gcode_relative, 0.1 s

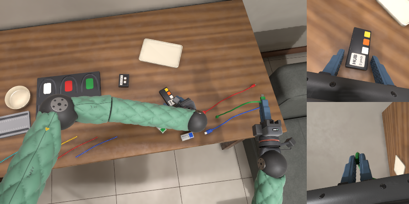R 1026 18 268, 77 64 0, 0 0 -100, 9. L 900 312 20, 22 70 -68, 96 -30 0, 58. Camera 558 119 1107, 25 22 -94, 65 -76 -1

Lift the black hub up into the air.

T1 G91 G1 X0.0 Y0.0 Z0.0 A0.0 B0.0 C0.0 S0.0
T2 G91 G1 X-0.1 Y0.1 Z-0.5
